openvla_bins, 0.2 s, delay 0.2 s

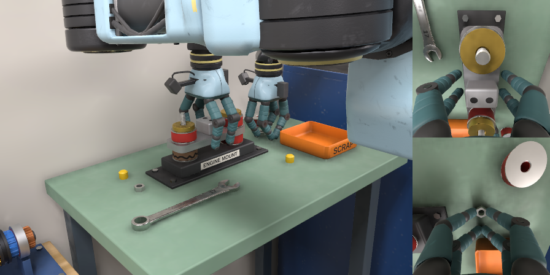R 140 -13 977, 3 94 35, 79 -24 57, 13, tips 18 -14 131, 19 15 131, -19 6 130, -19 -6 130. L 5 -6 838, 3 94 35, -63 -25 73, 66, tips 19 41 131, 19 -41 131, -19 -41 131, -19 41 131. Base. Camera 346, -4 -94 -35

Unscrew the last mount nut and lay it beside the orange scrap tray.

128 128 128 128 128 128 44 128 124 128 128 132 128 128 132 128 128 124 128 128 128 128 128 128 128 114 128 125 128 128 131 128 128 131 128 128 125 128 128 128 128
